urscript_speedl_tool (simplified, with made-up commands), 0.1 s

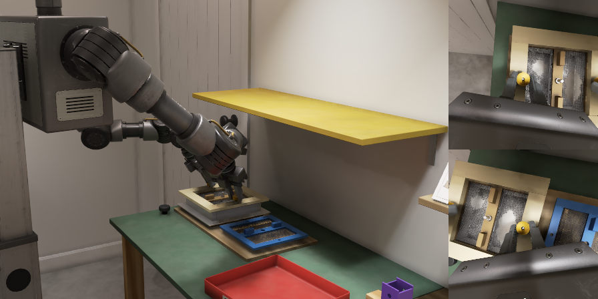R 38 595 1756, 26 88 40, 84 0 -54, 25. L -52 595 1910, 45 88 19, 38 0 -92, 25. Base. Camera 1456, 0 24 97, 100 0 0

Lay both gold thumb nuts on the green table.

right: speedl(in_tool([0.004, 0.001, -0.009, 0.00, 0.00, 0.00]), a=5)
right: rq_move(254)
left: speedl(in_tool([0.000, 0.000, 0.000, 0.00, 0.00, 0.00]), a=5)
left: rq_move(254)
set_base([0.000, 0.000, 0.00])
